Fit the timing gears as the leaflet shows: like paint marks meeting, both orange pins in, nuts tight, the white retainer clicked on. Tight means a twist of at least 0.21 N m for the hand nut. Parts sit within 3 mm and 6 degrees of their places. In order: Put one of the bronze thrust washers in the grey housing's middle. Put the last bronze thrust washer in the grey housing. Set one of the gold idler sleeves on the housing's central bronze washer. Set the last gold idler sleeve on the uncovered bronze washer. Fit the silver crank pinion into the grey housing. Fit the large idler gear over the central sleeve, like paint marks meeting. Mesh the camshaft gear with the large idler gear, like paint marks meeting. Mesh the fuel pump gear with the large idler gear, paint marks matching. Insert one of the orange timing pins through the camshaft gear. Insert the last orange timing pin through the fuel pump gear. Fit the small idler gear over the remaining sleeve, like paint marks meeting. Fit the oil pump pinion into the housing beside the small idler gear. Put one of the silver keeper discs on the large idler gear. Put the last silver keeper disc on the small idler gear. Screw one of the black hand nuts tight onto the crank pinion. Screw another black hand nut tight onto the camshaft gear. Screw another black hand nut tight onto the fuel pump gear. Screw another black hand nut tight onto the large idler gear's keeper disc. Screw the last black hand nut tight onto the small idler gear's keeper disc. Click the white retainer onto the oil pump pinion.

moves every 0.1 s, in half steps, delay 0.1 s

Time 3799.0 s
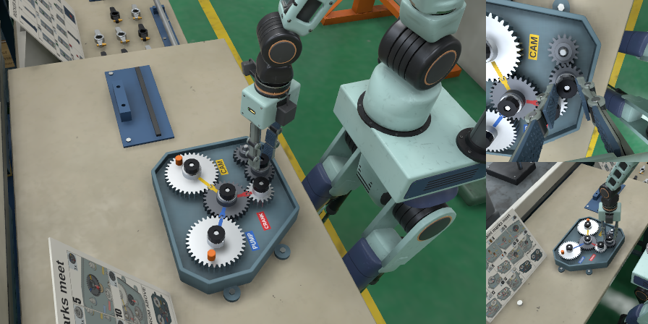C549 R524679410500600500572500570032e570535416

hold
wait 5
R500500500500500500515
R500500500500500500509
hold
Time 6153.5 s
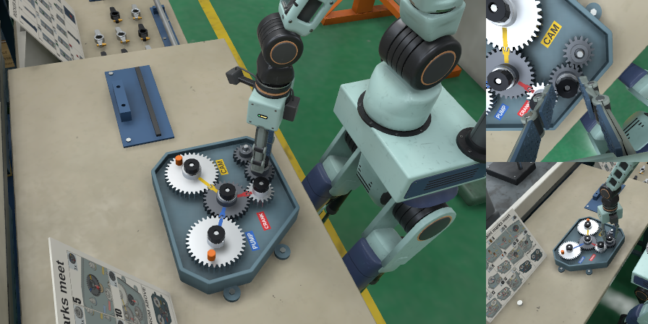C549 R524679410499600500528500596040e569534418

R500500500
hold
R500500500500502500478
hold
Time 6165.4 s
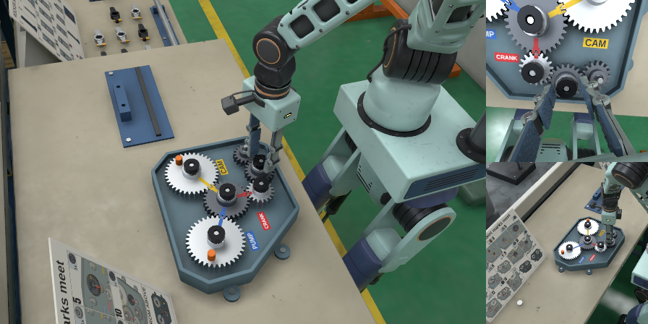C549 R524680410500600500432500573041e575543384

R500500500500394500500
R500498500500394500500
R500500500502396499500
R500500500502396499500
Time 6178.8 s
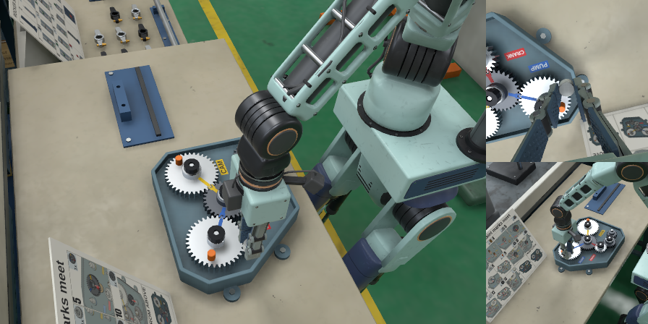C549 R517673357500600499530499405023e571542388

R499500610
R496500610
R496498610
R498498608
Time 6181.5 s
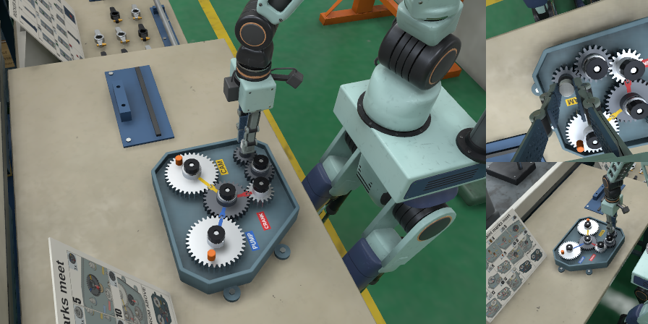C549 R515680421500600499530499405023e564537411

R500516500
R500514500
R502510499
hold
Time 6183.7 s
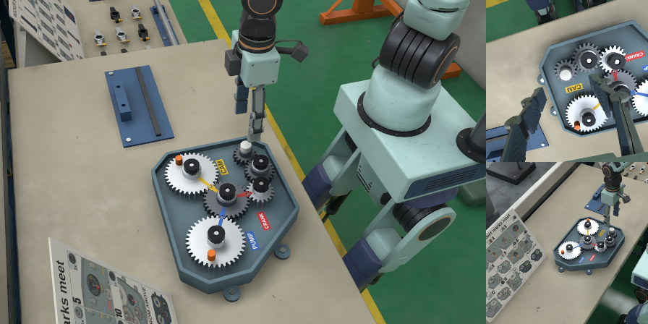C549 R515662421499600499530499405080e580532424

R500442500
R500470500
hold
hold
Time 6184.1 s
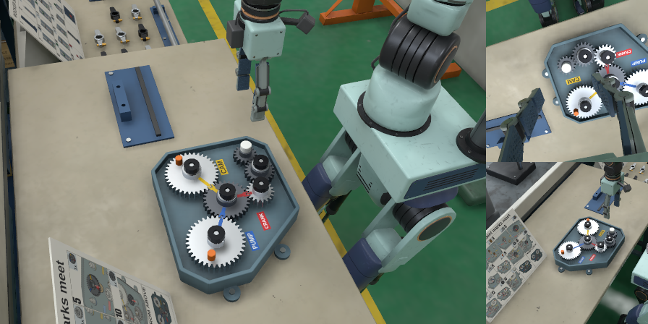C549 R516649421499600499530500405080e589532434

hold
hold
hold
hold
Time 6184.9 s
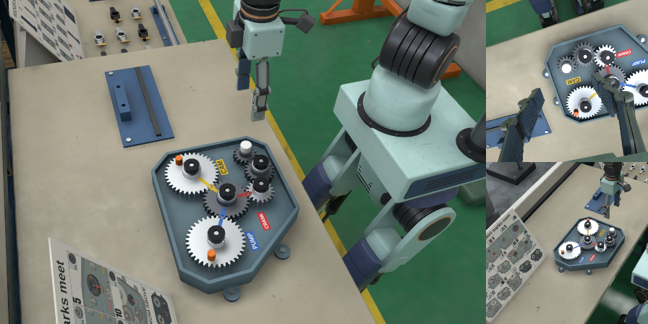C549 R516649421500600500530500405080e588532433

hold
hold
hold
hold
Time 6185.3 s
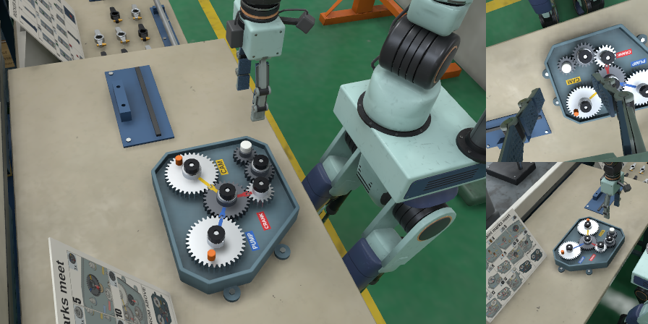C549 R516649421500600500530500405080e588532433

done
